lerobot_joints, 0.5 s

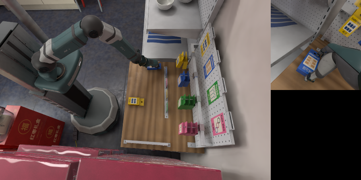R joints -27 60 95 -15 20, 605 311 28, -2 22 -98, 98 20 2, 52, tips 15 0 125, 15 90 126, 7 44 71. Torso joints 650. Base. Camera 679 -317 981, -16 38 -91, 97 22 -7
{"j1.pos": -27.3, "j2.pos": 60.1, "j3.pos": 94.8, "j4.pos": -14.8, "j5.pos": 20.1, "grip.pos": 55, "thumb_x.pos": 15.0, "thumb_y.pos": -0.5, "thumb_z.pos": 124.9, "index_x.pos": 14.8, "index_y.pos": 90.3, "index_z.pos": 126.0, "middle_x.pos": 6.6, "middle_y.pos": 43.7, "middle_z.pos": 70.5, "t1.pos": 650.1, "forward.pos": 0.0, "left.pos": 0.0, "turn_left.pos": 0.0}

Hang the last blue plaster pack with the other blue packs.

{"j1.pos": -27.0, "j2.pos": 56.8, "j3.pos": 96.8, "j4.pos": -14.1, "j5.pos": 19.8, "grip.pos": 39, "thumb_x.pos": 15.0, "thumb_y.pos": 4.9, "thumb_z.pos": 125.6, "index_x.pos": 14.9, "index_y.pos": 84.8, "index_z.pos": 126.5, "middle_x.pos": 6.6, "middle_y.pos": 43.8, "middle_z.pos": 64.7, "t1.pos": 650.1, "forward.pos": 0.0, "left.pos": 0.0, "turn_left.pos": 0.0}
